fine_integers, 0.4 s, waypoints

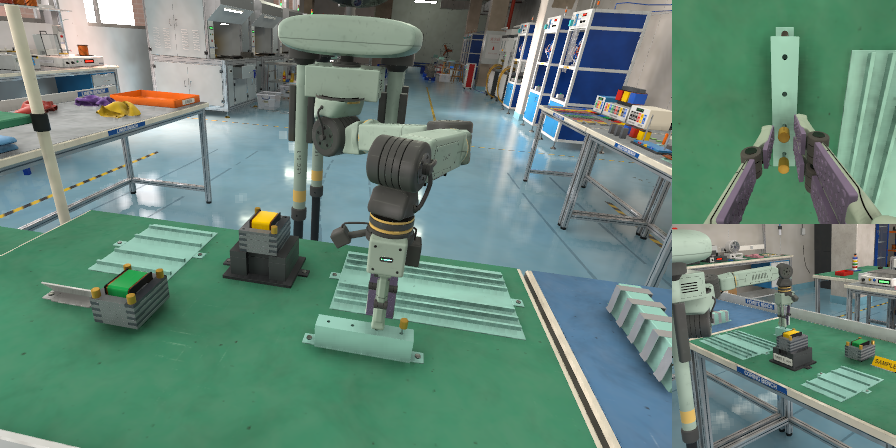R 799 182 77, 0 0 -100, -100 0 0, 21. Base. Camera 1325 186 466, -90 -14 -42, -18 98 6
79925,18153,7655,22248,-22168,23,2147,0,0,0

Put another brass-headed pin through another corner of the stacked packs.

79939,18208,7725,22228,-22222,53,848,-15,2,0
